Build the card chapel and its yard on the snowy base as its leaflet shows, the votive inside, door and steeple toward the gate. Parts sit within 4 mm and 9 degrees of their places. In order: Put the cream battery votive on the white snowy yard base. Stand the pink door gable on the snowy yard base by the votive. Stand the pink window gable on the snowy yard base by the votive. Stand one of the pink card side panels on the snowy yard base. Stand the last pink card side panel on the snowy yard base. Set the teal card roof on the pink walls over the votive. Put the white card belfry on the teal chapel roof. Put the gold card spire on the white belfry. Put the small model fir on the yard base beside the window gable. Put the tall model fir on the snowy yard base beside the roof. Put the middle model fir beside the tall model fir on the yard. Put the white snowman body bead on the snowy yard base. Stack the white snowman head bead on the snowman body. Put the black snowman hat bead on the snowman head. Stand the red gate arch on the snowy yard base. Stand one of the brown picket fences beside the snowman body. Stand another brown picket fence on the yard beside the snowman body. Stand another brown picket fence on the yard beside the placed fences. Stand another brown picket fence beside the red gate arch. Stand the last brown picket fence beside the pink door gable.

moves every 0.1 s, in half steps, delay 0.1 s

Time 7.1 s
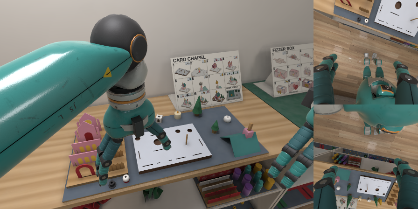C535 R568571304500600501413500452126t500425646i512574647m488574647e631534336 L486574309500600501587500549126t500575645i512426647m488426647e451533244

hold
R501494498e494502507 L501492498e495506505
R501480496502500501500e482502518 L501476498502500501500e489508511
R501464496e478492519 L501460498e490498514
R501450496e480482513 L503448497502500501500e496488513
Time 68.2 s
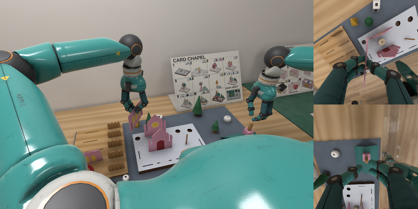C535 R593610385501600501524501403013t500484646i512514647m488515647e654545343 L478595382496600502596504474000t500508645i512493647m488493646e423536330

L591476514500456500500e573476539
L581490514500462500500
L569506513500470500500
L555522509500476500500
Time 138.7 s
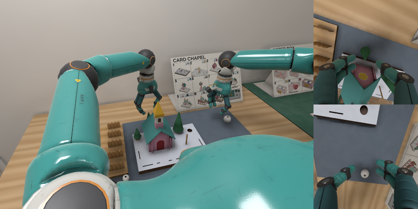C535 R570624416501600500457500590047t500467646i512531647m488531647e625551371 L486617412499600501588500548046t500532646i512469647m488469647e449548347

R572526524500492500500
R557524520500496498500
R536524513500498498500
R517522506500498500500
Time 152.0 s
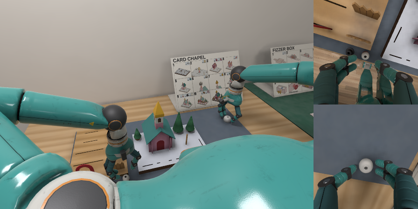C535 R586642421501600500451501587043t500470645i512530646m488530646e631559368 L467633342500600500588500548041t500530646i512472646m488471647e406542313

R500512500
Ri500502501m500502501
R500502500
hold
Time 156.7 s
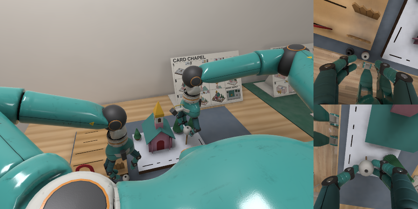C535 R528622379501600500451500587027t500477645i512521647m488521646e600551379 L467633342500600500588500548041t500530646i512472646m488471647e406542313

R500506500
R500506500
R500508500
R500510500e496498501
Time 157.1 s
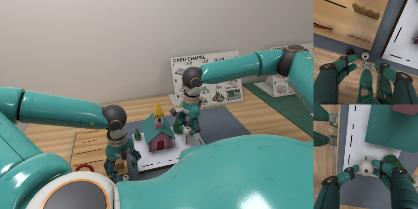C535 R527623379501600500451500587027t500477645i512521647m488521646e600552379 L467633342500600500588500548041t500530646i512472646m488471647e406542313

R500512500
R500512500500502500500
R500516500
R500520500
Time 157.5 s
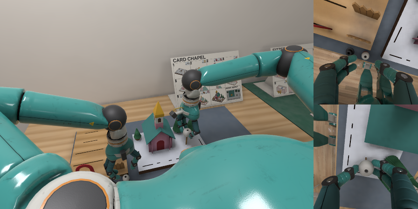C535 R527626379501600500452500588027t500477645i512521647m488521646e599552379 L467633342500600500588500548041t500530646i512472646m488471647e406542313

R500528500
R500534500
R500538500
R500536500
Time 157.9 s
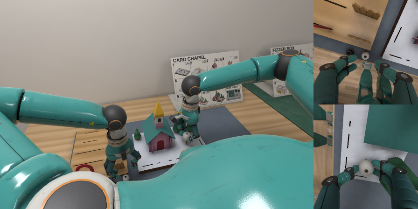C535 R527632379501600500452501588027t500477645i512521647m488521646e599556379 L467633342500600500588500548041t500530646i512472646m488471647e406542313

R500528500
R500520502
R500514500
R500510500
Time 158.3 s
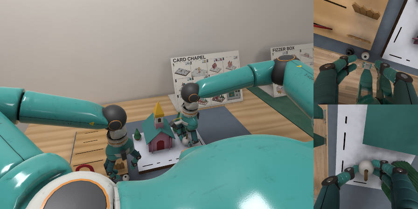C535 R527638379501600500452501588027t500477645i512521647m488521646e598560379 L467633342500600500588500548041t500530646i512472646m488471647e406542313

hold
hold
hold
Rt500507498i500494498m500495499 L500508500t500497499i500501500m500502500
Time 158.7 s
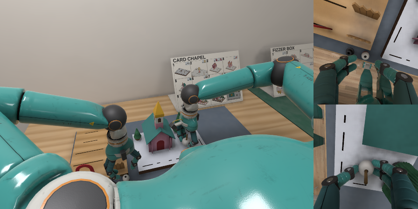C535 R527639379501600500452501588027t500477645i512521647m488521646e598561379 L467633342500600500588500548041t500530646i512472646m488471647e406542313

Rt500499500i500499500m500499500 L500516500t500494498i500504499m500504499
Rt500498500i500502500m500501500 L500518500t500498500i500501500m500502500
Rt500497500i500503500m500503500 L500514500t500501500m500499500
Rt500497500i500504500m500504500 L500508500i500499501m500499500
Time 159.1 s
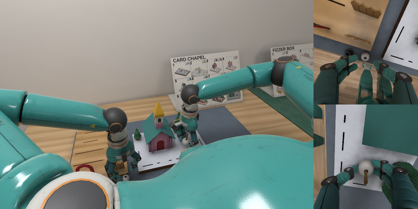C535 R527639379501600500452500588030t500475645i512522647m488522647e598561379 L467635342500600500588500548035t500526644i512474646m488474646e406544314

R500498500t500495500i500506500m500506500 Lm500499500
R500484500t500497500
R500470500
R504458501500496500500
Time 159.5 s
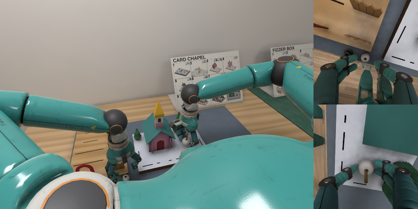C535 R527638379501600500452501588040t500470645i512528647m488527647e598560379 L467636342500600500588500548039t500529645i512472647m488473646e406544314

R510452502500492500500m500501500
R531452510500484500500
R551456517498474500500e550464488
R572458524498462500500
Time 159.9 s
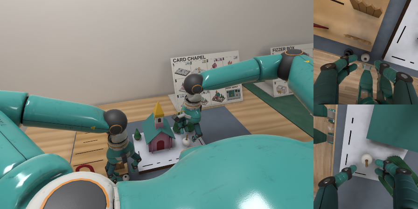C535 R531628380501600500446500584041t500470645i512529647m488529647e603554378 L467636342500600500588500548039t500529645i512472647m488473646e406544314

R584458529500452500500
R589456530500446500500
R589456530498442500500
R587456530500438500500
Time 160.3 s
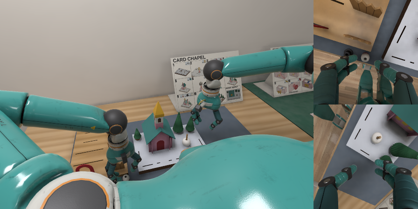C535 R548619386500600500421500561042t500470645i512529647m488529647e620548373 L467636342500600500588500548039t500529645i512472647m488473646e406544314

R587456530500438500500
R590456528500440498500e559472455
R589458530500442498500
R582460528500448500500
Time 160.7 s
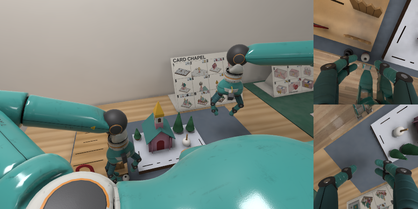C535 R568609392501600500402501519042t500470645i512529647m488529647e635542363 L467636342500600500588500548039t500529645i512472647m488473646e406544314

R574464524500458500500
R563472522500468500500
R550482516500476498500
R533496510500486498500
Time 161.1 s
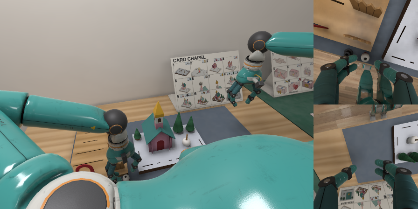C535 R584601398500600500401500487042t500470645i512529647m488529647e644540354 L467636342500600500588500548039t500529645i512472647m488473646e406544314

R519508507500492500500
hold
hold
R500500500500500498500
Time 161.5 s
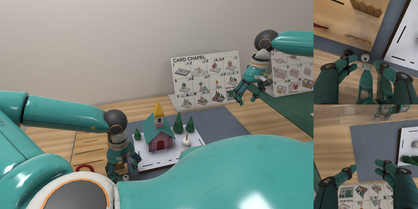C535 R589601400500600500402500479042t500470645i512529647m488529647e646540352 L467636342500600500588500548039t500529645i512472647m488473646e406544314

hold
hold
L500508502t500497500i500504500m500504500
L500518502502498500500t500496500i500505500
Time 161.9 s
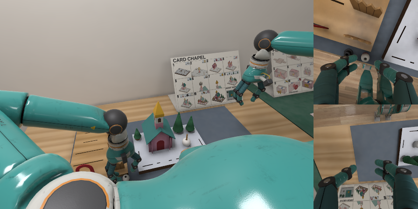C535 R589601400501600500402501479042t500470645i512529647m488529647e646540352 L467636342500600500588500548039t500529645i512472647m488473646e406544314

L500520500i500505500m500504500
L500520498t500499500i500501500m500499500
L500520500t500497500i500503500m500502500
L500520500i500501500
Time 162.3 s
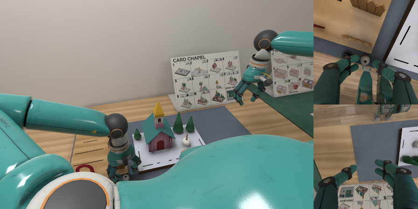C535 R589601400501600500402501479042t500470645i512529647m488529647e646540352 L467640342500600501587500549031t500525645i512477647m488476646e407547315

L500516500t500498500i500502500
L500510500i500499500
L500506500i500499500
Li500499500
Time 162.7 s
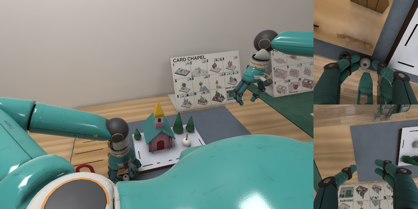C535 R589601400501600500402501479042t500470645i512529647m488529647e646540352 L467644342500600501587500549027t500523645i512478647m488478646e407549316

hold
hold
Lt500496501i500505500m500504501
hold
Lt500496500i500505500m500505500
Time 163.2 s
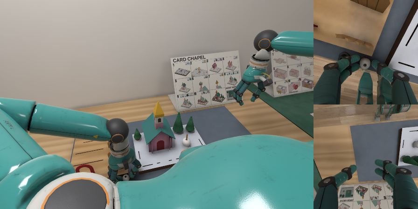C535 R589601400501600500402501479042t500470645i512529647m488529647e646540352 L467644342500600501587500549025t500521645i512479647m488479647e407550316

Lt500495500i500505500m500506500
Lt500494500i500505500m500506500
Lt500499500i500505500m500503500
Lt500498499i500502499m500503499
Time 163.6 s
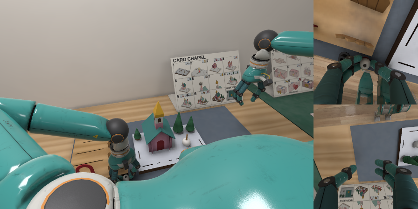C535 R589601400501600500402501479042t500470645i512529647m488529647e646540352 L467644342500600501587500549017t500518646i512484647m488484648e407550316

Lt500494497i500504498m500505497
Lt500490496i500506497m500507497
hold
hold
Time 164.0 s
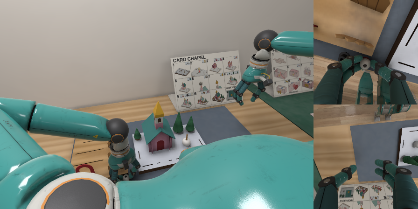C535 R589601400501600500402501479042t500470645i512529647m488529647e646540352 L467644342500600501587500549016t500517645i512485646m488484647e407550316

Lt500491497m500507498
L502492500
L504476501
L516458504
L537444509e522464520
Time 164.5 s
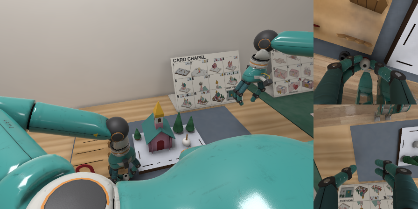C535 R589601400501600500402501479042t500470645i512529647m488529647e646540352 L467642342500600501587500549015t500517645i512485646m488484647e407548316

L557434512
L570428515
L576428517
L576426517
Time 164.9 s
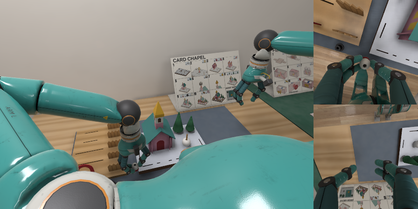C535 R589601400501600500402501479042t500470645i512529647m488529647e646540352 L479628345500600501587500549015t500517645i512485646m488484647e414540322

R500500500 L577430521
L580434528e568460541
L581440538e572464540
L581450549e574478541
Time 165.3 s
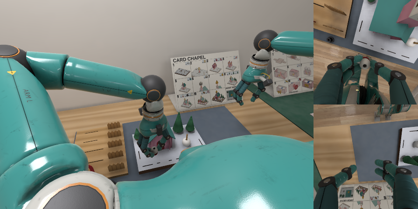C535 R589602400501600500402501479042t500470645i512529647m488529647e646540352 L496612350500600501587500549015t500517645i512485646m488484647e427532332

L578464560e576492541
L573478572500502500500e577502539
L568494576e576512535
L560510574e570522532
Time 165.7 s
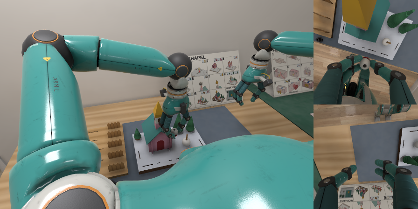C535 R589602400501600500402501479042t500470645i512529647m488529647e646540352 L513604363499600501588500548015t500517645i512485646m488484647e444529341

L550528566e561530527
L537546552e550538525
L526554537e535538517
L515562522e523538514
